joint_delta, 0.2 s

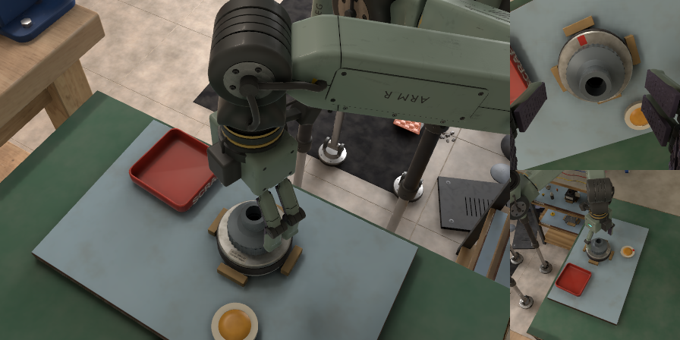R joints -64 106 68 121 65 99 141, 599 -1 119, 1 0 -100, 38 92 1, 94. Torso joints 501. Camera 870 165 652, -49 -29 -82, -51 86 -1

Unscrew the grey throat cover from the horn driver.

R499481524520527485503500
